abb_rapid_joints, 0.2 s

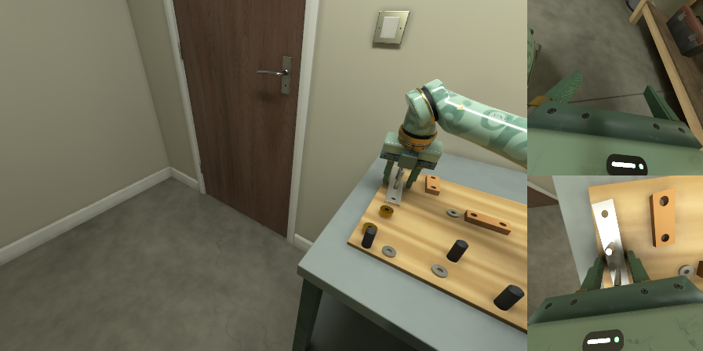R joints 105 58 -83 73 -137 109 23, 622 -474 880, 14 -14 -98, -69 -72 0, 42. L joints -1 26 -47 36 78 -78 46, -113 357 383, -86 -8 -51, -27 91 31, 110. Torso joints 184. Base. Head -14 34. Camera 225 -22 1233, 80 -20 -56, -25 -97 0
T_ROB_R: MoveAbsJ [104.9,58.2,-83.4,73.5,-136.8,108.7,23.4], vmax, fine, tool0;
T_ROB_R: g_MoveTo 42.4;
T_ROB_L: MoveAbsJ [-1.5,26.2,-46.8,36.4,78.1,-77.5,45.7], vmax, fine, tool0;
T_ROB_L: g_MoveTo 110.0;
Set_torso [183.7];
Set_base [0.0,0.0,0.0];
Set_head [-14.2,34.3];

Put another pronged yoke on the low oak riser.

T_ROB_R: MoveAbsJ [104.0,58.2,-83.2,73.4,-136.6,107.7,24.0], vmax, fine, tool0;
Set_base [-0.1,0.1,0.0];
